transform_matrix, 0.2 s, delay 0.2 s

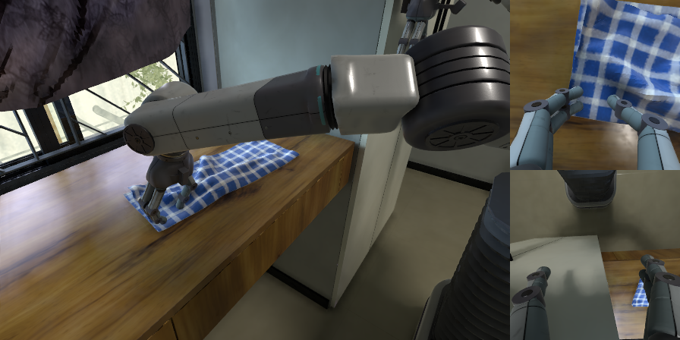R 489 21 1088, 0 0 -100, 0 100 0, 126, tips 0 -75 146, 12 74 147, -12 74 147. L 757 609 859, 26 4 -97, -4 -100 -6, 34, tips 0 27 146, 12 -25 146, -12 -25 146. Camera 310 869 1250, 54 -66 -53, -78 -62 -2
right matrix: -1.000 0.000 -0.002 0.489 0.000 1.000 -0.002 0.021 0.002 -0.002 -1.000 1.088; gripper: 0.126; thumb: 0.000 -0.075 0.146; index: 0.012 0.074 0.147; middle: -0.012 0.074 0.147
left matrix: 0.966 -0.036 0.255 0.757 -0.048 -0.998 0.044 0.609 0.253 -0.055 -0.966 0.859; gripper: 0.034; thumb: 0.000 0.027 0.146; index: 0.012 -0.025 0.146; middle: -0.012 -0.025 0.146

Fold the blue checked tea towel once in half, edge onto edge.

right matrix: -1.000 0.000 -0.002 0.489 0.000 1.000 -0.002 0.022 0.002 -0.002 -1.000 1.088
left matrix: 0.964 -0.057 0.259 0.753 -0.071 -0.996 0.044 0.627 0.256 -0.061 -0.965 0.857; thumb: 0.000 0.026 0.145; middle: -0.012 -0.026 0.147
